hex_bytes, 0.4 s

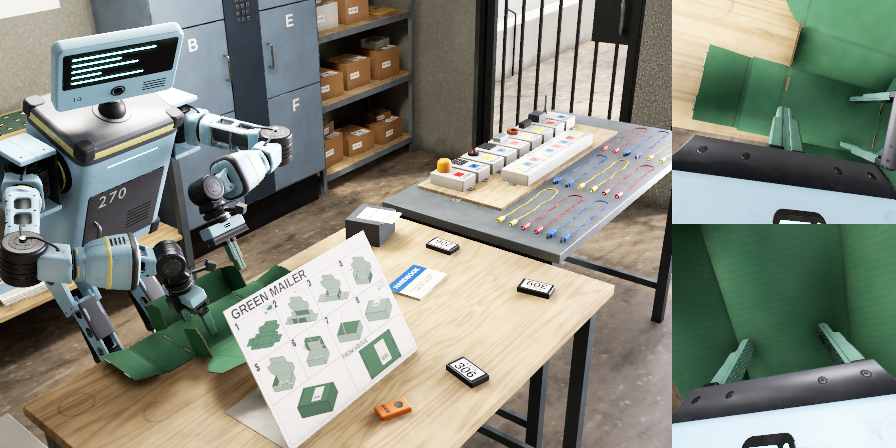R -390 1004 1547, 17 97 18, 73 0 -68, 91. L -295 918 1678, 35 88 -32, -67 0 -75, 0. Base. Camera 1021, -2 44 90, 100 5 0

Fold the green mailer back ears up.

800800800800800800283C387F89417F3A507F1FFB800800800
